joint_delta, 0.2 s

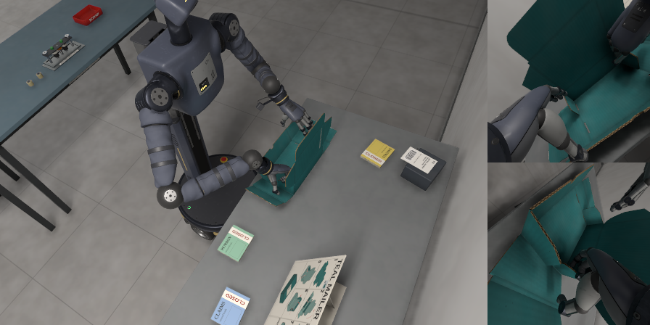R joints 41 43 -65 110 37 -56 -28, 519 -131 49, 49 -27 -82, 20 96 -20, 41, tips 15 8 117, 15 85 118, 5 43 74, -10 40 66, -22 39 60. L joints 11 26 -35 131 3 -85 35, 447 113 105, 15 -1 -99, -97 18 -15, 96, tips 16 18 120, 21 -111 122, 4 -111 122, -12 -111 119, -28 -109 99. Torso joints 748. Base. Camera 837 -761 1255, -36 45 -82, 86 51 -10

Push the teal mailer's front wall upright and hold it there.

R497494491482495499495501t500500500m500504509r500500500l500500500 L480471497505414463554500t500500500i500499500m500500500r500500500l500500500 T499
